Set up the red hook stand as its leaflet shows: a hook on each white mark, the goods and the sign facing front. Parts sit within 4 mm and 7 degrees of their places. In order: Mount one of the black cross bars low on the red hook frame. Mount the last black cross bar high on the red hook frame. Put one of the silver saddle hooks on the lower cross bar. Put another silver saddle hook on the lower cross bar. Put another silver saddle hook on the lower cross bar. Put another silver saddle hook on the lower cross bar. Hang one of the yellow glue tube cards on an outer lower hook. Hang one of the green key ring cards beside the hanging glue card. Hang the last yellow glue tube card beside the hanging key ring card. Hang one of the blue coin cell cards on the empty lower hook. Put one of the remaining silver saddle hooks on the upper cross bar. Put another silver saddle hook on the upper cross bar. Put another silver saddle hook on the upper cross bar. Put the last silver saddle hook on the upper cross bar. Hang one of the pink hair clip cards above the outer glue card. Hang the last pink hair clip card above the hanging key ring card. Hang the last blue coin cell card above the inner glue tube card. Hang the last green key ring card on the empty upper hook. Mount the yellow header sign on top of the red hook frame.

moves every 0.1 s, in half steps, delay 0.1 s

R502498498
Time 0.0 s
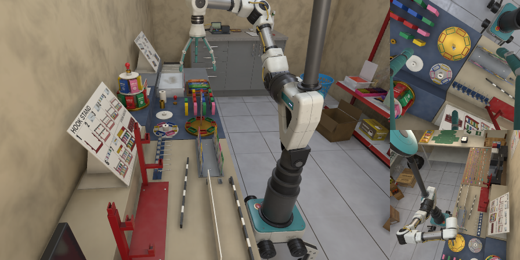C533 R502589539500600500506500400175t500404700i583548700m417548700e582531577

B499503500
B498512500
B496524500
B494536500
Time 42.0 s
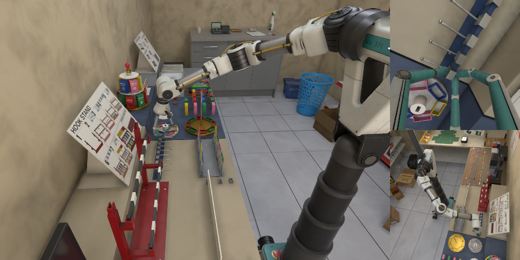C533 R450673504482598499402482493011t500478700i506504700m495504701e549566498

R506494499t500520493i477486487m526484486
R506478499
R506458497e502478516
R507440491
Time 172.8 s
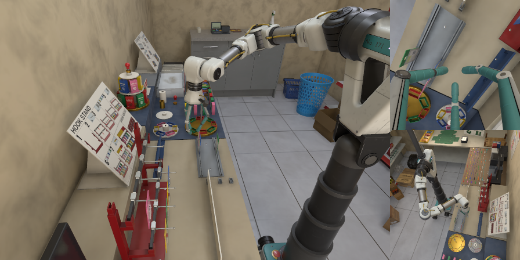C533 R498642472495600500400495493031t500478699i519511699m481511699e575550524

R531542617501500504500
R530542611
R528540599
R520538570500502502500
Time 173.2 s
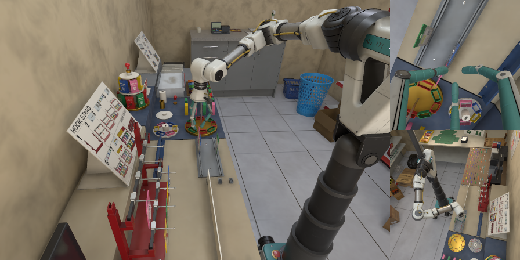C533 R503650493494600500400494493031t500478699i519511699m481511699e586546529

R512536539
R506524513
R502512502
hold
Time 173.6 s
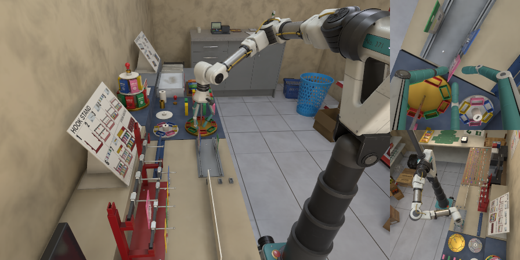C533 R505656503493600500400493494031t500478699i519511699m481511699e589545531

hold
hold
R502508498t500502500i498499500m502499500
R502518498t500505500i496497500m504498500
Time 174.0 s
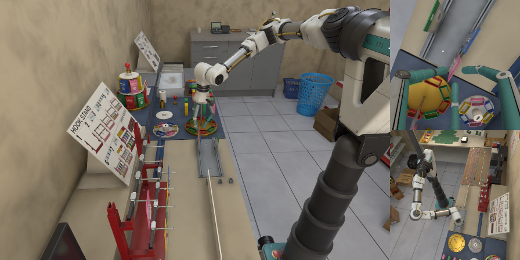C533 R505657503493600500400493494031t500478699i519511699m481511699e589546530

R502522498e489506495
R501518496t500505500i496498500m504498500
Rt500505500i496498500m504498500
Ri496498500m504498500
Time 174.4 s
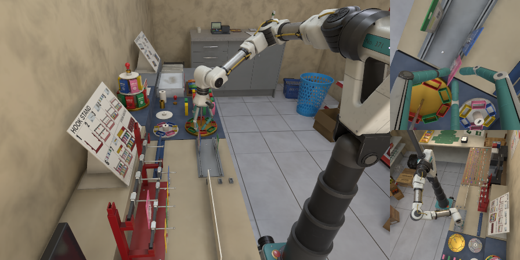C533 R505661503493600500400493494020t500484699i514508699m486508699e588547530

Rt500505500i496498500m504498500
Rt500504500i496498500m503498500
Rt500505500i496498500m503497500
R502498498t500505500i496497500m503497500
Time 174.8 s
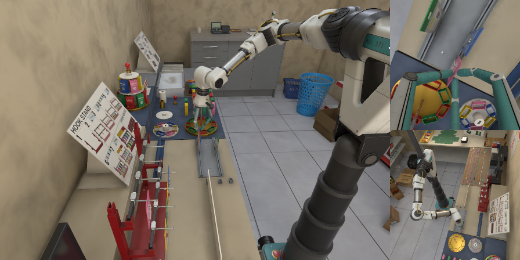C533 R505661503493600500400493494009t500490699i509506699m491506699e588547530

Rt500505500i496497500m504498500
Rt500499500i500499500m504498500
Ri501500500m504497500
Rm504497500
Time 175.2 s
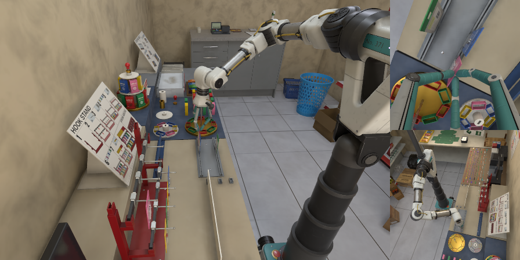C533 R505661503493600500400493494004t500492700i507505700m493505700e588547530

Rt500506498i495497498m503497498
Rt500510497i490494496m508495496
Rt500513495i485491493m512492493
R504494497t500512496m513491494
R504478497t500511496i487492494
R508460497m511492494
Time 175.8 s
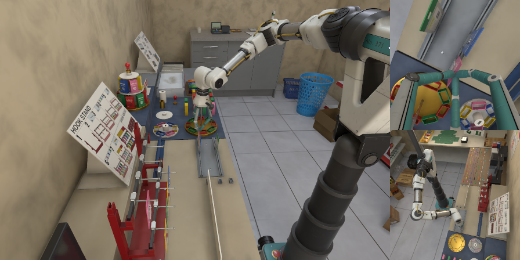C533 R505662503493600500400493494000t500493699i505504699m496503699e588547530

R523450489
R545450473500498498500
R563452446
R569450419500500498500
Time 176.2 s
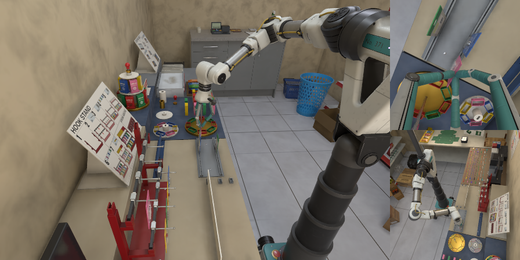C533 R508654501493600500400493494000t500493699i505504699m496504699e592543531

R547452390
R518454374500500498500
R487458365
R468462365499500496500e419542467
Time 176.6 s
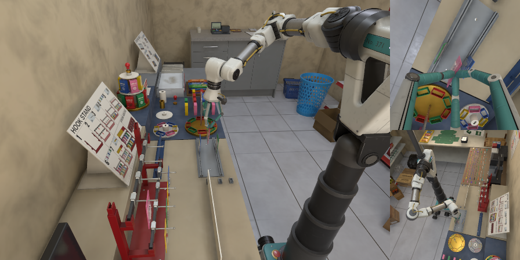C533 R517647488493600500400493494000t500493699i505504699m496504699e593542532

R461462366e407542459
R459462367
R460462364500500498500
R460462364500500498500
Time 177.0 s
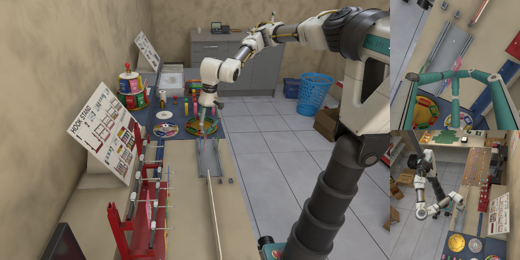C533 R511641464495600500400495494000t500493699i505504699m496504699e577550525

R460462364500500498500
R459462367
R461462366500500498500e405518413
R461462366e408510406
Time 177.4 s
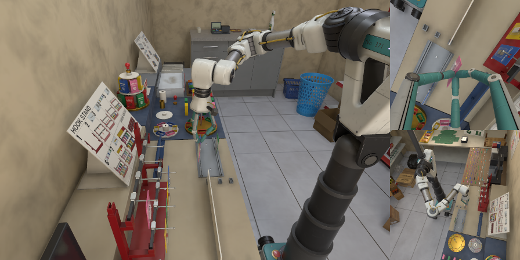C533 R503633437496600500400496494000t500493699i505504699m496504699e559557511

R461462366
R461462366500500500500
R461462366
R459462367500500500500
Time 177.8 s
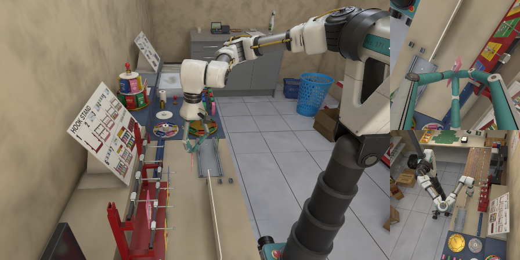C533 R496627413497600500400497494000t500493699i505504699m496504699e542559493

R457464367
R453466369500500500500e442482377
R452472376e453480382
R452476390e462476390
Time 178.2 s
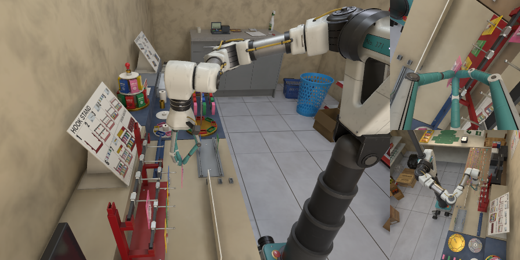C533 R489622392498600500400498494000t500493699i505504699m496504699e530558471

R456484419
R461488453
R475494479
R487496494
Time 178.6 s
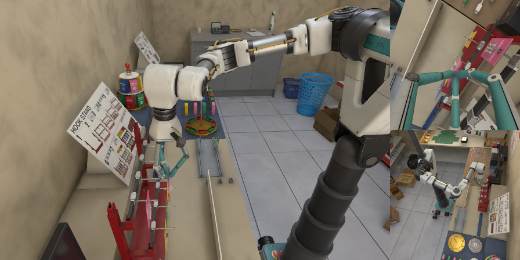C533 R479618373499600501400499494000t500493699i505504699m496504699e525554454

hold
hold
R502498500500500500500
hold
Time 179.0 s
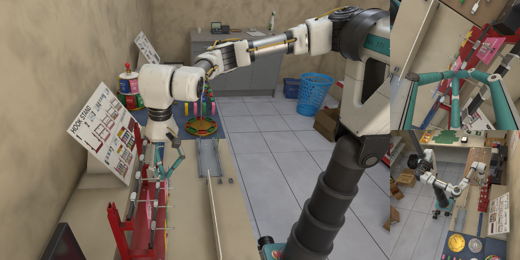C533 R477618373498600500400498494000t500493699i505504699m496504699e524554452

hold
R493496495
R483496494
R473496494
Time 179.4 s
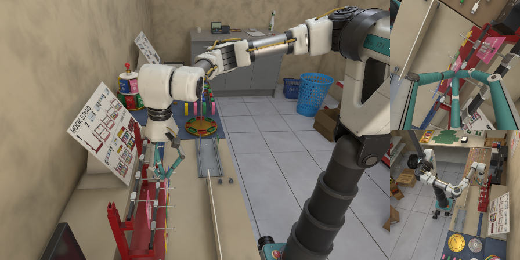C533 R477618373498600500400498494000t500493699i505504699m496504699e524554452

R467498495
R465500495
R465500495
R469502496
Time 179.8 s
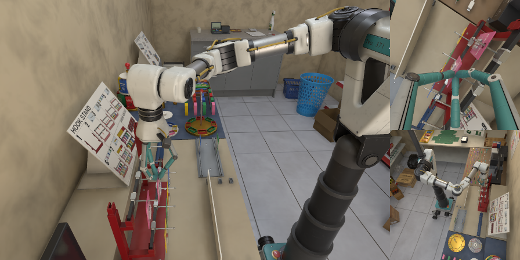C533 R471618372499600500400499494000t500493699i505504699m496504699e524552448

R475502497
R486500498
hold
hold
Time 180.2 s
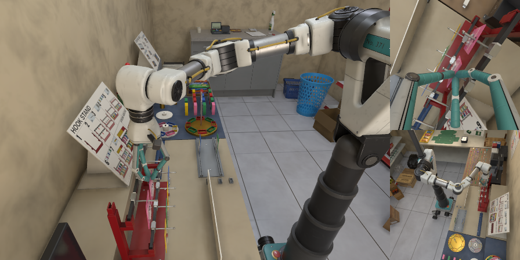C533 R466619372499600500400499494000t500493699i505504699m496504699e523552445

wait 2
Rt500506498i494496497m506496497
R502496498t500499500i500500501m500500501
Ri501500500m499500500
R504494497t500498500i501500500m499500500
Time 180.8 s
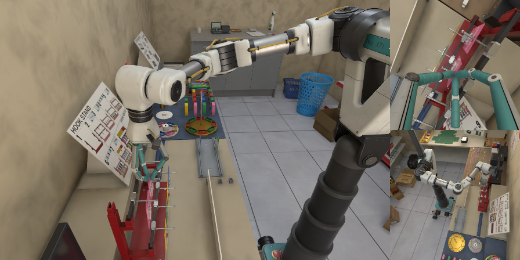C533 R465619372498600500400498494001t500493699i505504699m495504699e523552445

R506480499t500498500i502501499m498501499
R509464505t500498500i502501500m498501500
R518460530t500492500i508504500m492504500
R531472558t500488500i511506500m488506500
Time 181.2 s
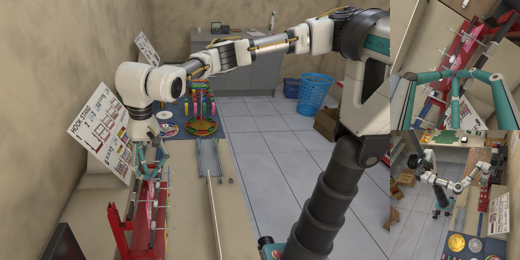C533 R466616372498600500400498494006t500490699i507505699m493505699e523550446

R541488591i510505500e517504601
R548500610e527508619
R552510620500500500500i502501501m498501501e536512622
R552518620e546516621
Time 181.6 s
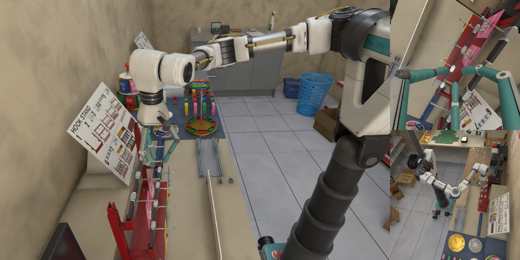C533 R472613386498600500400498494031t500478699i519511699m482511699e525551462

R549526618e553516616
R547534616502500500500e561514613
R547540616502500502500
R547546615
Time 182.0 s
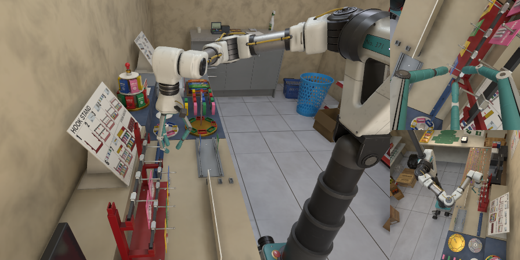C533 R479616406497600499400497494032t500478699i519511700m481511700e534554484

R546548613500500502500
R545548613
R545550613
R545550613
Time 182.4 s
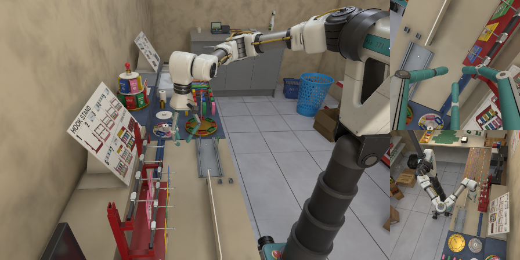C533 R488626429495600500400495494032t500478699i519511700m481511700e548556501

R545550613500500502500
R543550613e587480572
R543552613
R543554613
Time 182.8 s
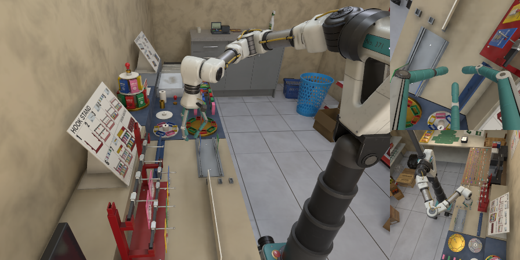C533 R495636450494600500400494494032t500478699i519511700m481511700e563555515

R541556613500500502500
R538556612
R535554604
R531552592
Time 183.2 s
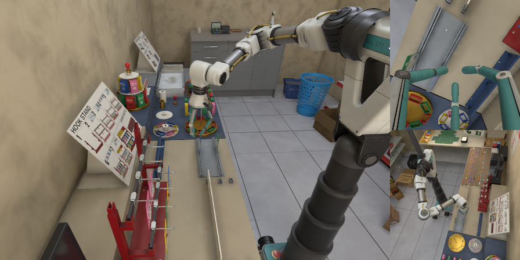C533 R502646471494600499400494494032t500478699i519511700m481511700e577551525

R524548565
R515540536
R506526513
R502512502
